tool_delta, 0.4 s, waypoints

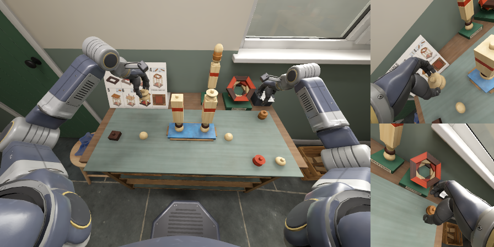R 410 439 519, 0 100 0, 14 0 99, 62, tips 14 8 124, 24 85 125, 6 85 125, -10 40 66, -21 40 59. L -197 357 476, 0 100 0, -20 0 -98, 42, tips 16 -17 125, 24 -74 125, 6 -74 125, -10 -42 56, -22 -41 51. Base. Camera 636, 0 78 62, 100 0 0

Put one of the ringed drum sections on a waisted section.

R411542595500499516500t500500500i500500500m500500500r500500500l500500500 L627506432499500508485t502473494i498514497m499513496r499500501l501500501 B500500500
